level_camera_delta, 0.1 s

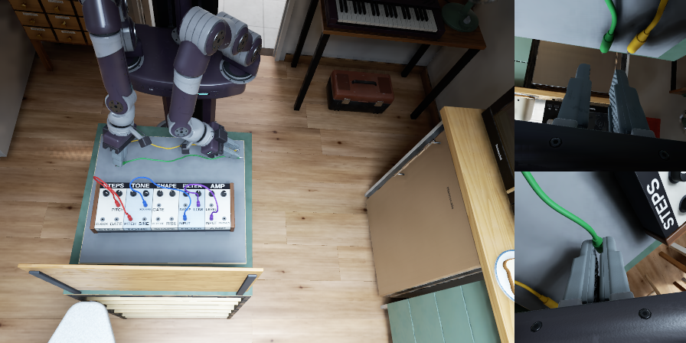R -274 1043 518, -14 93 -33, -35 -36 -87, 8. L 72 1050 579, 74 67 2, -1 -2 100, 22. Base. Camera 1111, 12 89 43, 99 -14 0

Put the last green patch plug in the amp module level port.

R500500500500500500492 L499509500
